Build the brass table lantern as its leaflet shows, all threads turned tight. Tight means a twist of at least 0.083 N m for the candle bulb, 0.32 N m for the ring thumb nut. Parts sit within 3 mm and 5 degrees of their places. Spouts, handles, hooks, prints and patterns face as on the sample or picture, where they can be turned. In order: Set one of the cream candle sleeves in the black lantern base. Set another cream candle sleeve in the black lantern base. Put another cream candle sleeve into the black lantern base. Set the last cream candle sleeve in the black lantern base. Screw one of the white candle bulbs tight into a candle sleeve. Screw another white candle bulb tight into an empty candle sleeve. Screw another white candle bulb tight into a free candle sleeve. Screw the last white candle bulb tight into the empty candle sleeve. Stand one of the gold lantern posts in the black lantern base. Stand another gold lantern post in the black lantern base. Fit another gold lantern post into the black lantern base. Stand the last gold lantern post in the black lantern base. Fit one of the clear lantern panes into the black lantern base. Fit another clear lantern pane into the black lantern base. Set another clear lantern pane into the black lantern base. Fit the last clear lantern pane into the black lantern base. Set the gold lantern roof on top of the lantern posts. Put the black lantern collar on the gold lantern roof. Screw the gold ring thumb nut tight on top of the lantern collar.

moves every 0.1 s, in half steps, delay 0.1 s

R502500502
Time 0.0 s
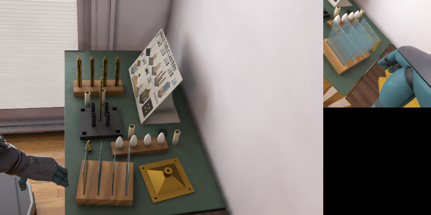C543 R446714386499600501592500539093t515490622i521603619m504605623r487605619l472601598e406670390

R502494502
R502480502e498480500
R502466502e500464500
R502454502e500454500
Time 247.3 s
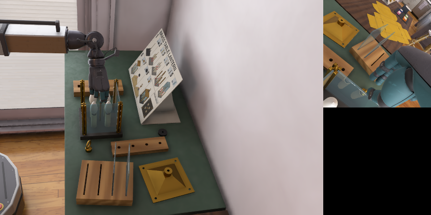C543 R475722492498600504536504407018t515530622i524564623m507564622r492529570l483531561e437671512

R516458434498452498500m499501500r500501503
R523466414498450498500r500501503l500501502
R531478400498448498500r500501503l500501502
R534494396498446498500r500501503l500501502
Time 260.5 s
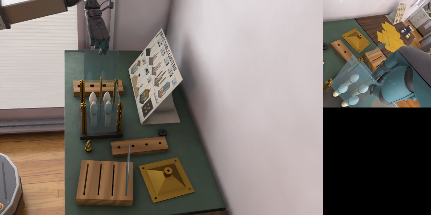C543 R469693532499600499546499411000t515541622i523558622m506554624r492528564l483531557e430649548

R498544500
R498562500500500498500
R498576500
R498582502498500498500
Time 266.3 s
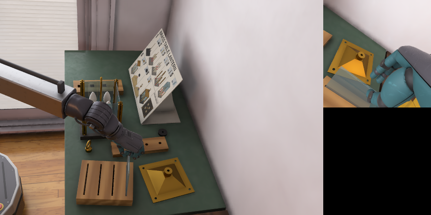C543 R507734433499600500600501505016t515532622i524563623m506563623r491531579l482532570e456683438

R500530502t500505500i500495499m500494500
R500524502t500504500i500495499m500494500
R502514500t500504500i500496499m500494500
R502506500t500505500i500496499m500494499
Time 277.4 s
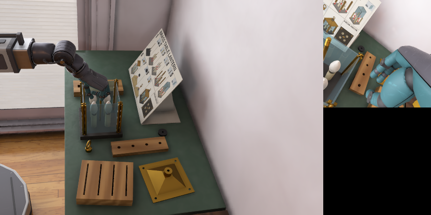C543 R475714480497600500599503513023t515529622i524566623m506566623r491532578l482532570e427667469

B518438501
B517440500
B516444500
B515449500
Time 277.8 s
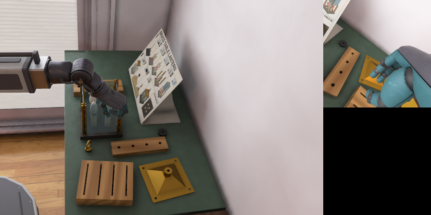C543 R493714458497600500599503514023t515529622i524566623m506566623r491532578l482532570e444667448

B513456500
B510464500
B507474500
B505484500
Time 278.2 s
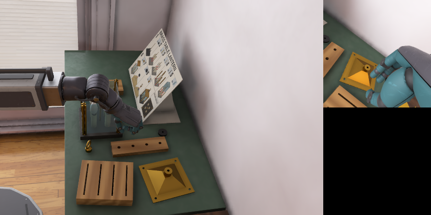C543 R505715443497600500599503514023t515529622i524566623m506566623r491532578l482532570e455667434

B502493500
hold
hold
hold
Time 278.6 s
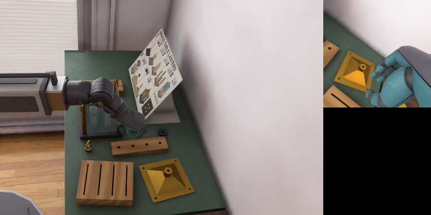C543 R506714441497600500599503514023t515529622i524566623m506566623r491532578l482532570e456667433

hold
R516514500t500498500i500501500m500501500
R532528503500502500500t500495500i500505500m500505500
R548546505t500492500i500508500m500508500
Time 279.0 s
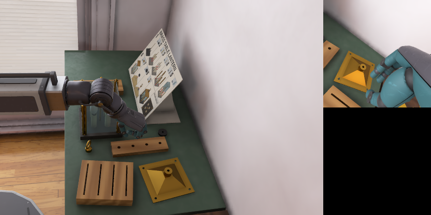C543 R509716441497600500599503513024t515528622i524567623m506567623r491532578l482532570e459669433

R562558507500504498500t500490500i500510500m500510500
R573568509500508498500
R577574510498510498500
R580576508498510498500
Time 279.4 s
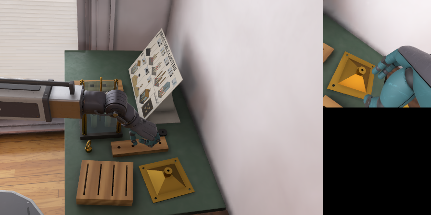C543 R523730442498600500600502509045t515518622i524577623m506577623r491532578l482532570e473681436

R582576508500510498500
R582576508500510498500
R578576508498510498500
R562576505500508498500
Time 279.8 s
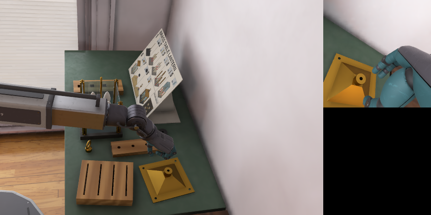C543 R540747444498600500600502501046t515517622i524578623m506578623r491532578l482532570e490696440

R546572505500506498500
R526556502
R510540501
R504520501
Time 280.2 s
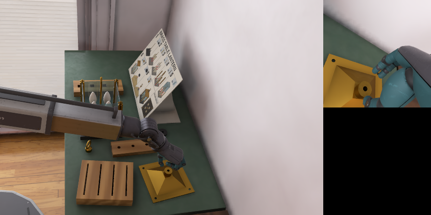C543 R549761445499600500600501498046t515517622i524578623m506578623r491532578l482532570e497707441

hold
hold
hold
hold
R500510500t500505500i500496500m500495500
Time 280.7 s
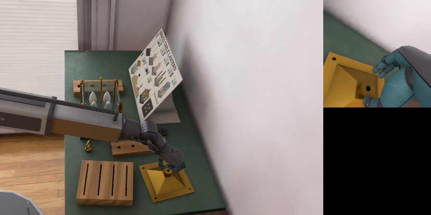C543 R549763445499600500600501498046t515517622i524578623m506578623r491532578l482532570e497708441

R498522500t500506500i500495500m500494500
R500526500t500506500i500495500m500494500
R500526500t500504500i500495500m500494500
R500522500t500504500i500495500m500494500
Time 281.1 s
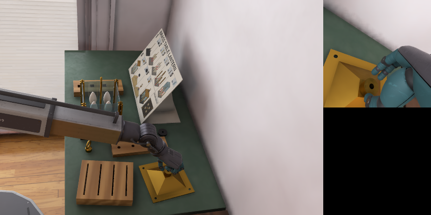C543 R549767445499600500600501498034t515523622i524573623m506572623r491532578l482532570e496712441

R500516500t500499500i500495500m500494500
Ri500495500m500494500
R502502500i500495500m500499500
Rt500506498i499497499m500496498
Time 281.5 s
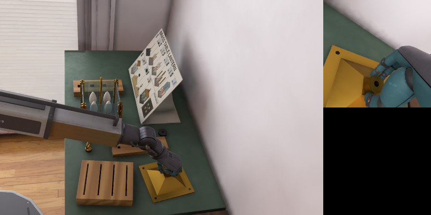C543 R549770445499600500600501498029t515522622i524567623m506565624r491532578l482532570e497714441

Rt501517496i499494499m500492497r500499496l501500497
Rt502524493i498491498m500489496l502499496
Ri499490497m500489495r500499496
Rt502523493i499489497m499487495r500499496l502500496
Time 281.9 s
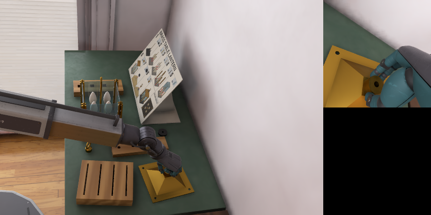C543 R548770445499600500600501498025t515525622i524566623m506565623r492531575l483531567e496714441

Rr500499496l502500496
R500496500r500499496l501499496
R498484502t503523492r500499496l500499496
R495468505t503525491i497488497m500486494r500499496l500499496
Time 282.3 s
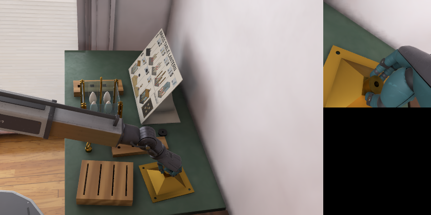C543 R548770445499600500600501498025t515525622i525565623m505564623r492530571l484531562e496713441

R481450515500502500500t503527490i497487497m500485494r500499496
R467434529t503530488i497485496m500483493r500499496l501501498
R453420541r500500496
R442412550r500500496l500501499
